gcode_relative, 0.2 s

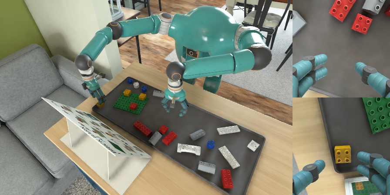R 666 -341 61, 1 0 -100, 21 98 1, 52, tips 0 -35 145, 12 34 146, -12 34 146. L 570 65 84, 0 1 -100, 25 -97 -1, 44, tips 0 31 145, 12 -31 147, -12 -30 146. Base. Camera 1089 293 775, -56 -41 -72, -52 85 -8

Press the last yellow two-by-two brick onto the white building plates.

T1 G91 G1 X0.0 Y0.0 Z0.0 A0.0 B0.0 C0.0 S52.2
T2 G91 G1 X14.6 Y54.6 Z3.4 A-0.4 B-0.3 C2.2 S44.1
